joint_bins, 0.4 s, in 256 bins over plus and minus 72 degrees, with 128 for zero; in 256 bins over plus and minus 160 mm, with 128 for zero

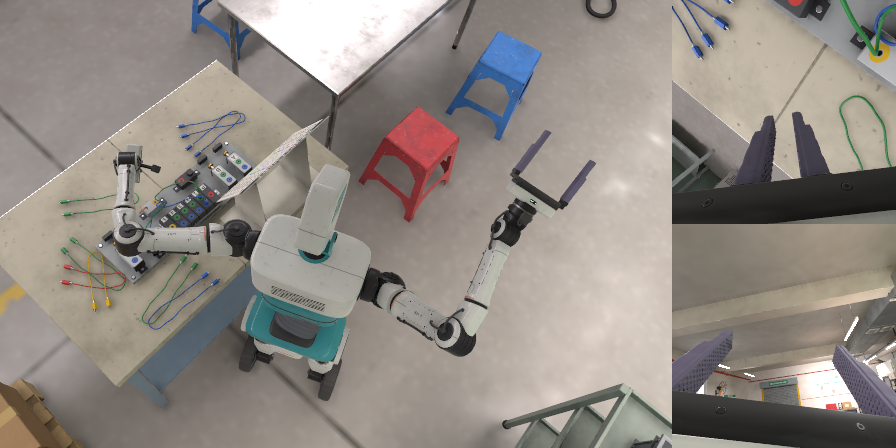R joints 38 144 -17 104 -16 -25 -14, 382 -535 861, 74 -25 63, -13 -96 -23, 128. L joints 81 117 -90 91 91 -53 82, 290 741 141, 40 25 -88, -86 -24 -46, 22. Torso joints 388. Base. Camera -581 -115 1995, 44 5 -90, 31 -94 10

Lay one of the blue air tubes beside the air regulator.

128 128 128 128 128 128 128 255 121 115 143 130 111 122 85 45 128 128 128 128
